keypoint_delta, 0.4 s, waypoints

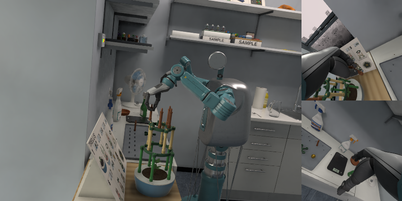R 179 260 1993, 0 100 0, -100 0 8, 96, tips 15 -12 123, 21 106 124, 4 106 125. L 40 290 1219, -3 100 2, 93 2 37, 3, tips 15 -37 125, 21 -56 125, 4 -54 124. Base. Camera 607, 2 20 98, 99 -12 0

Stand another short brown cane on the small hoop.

R500500500 L520446383495499501506500499t499491497i499505498m501505497 B500500500
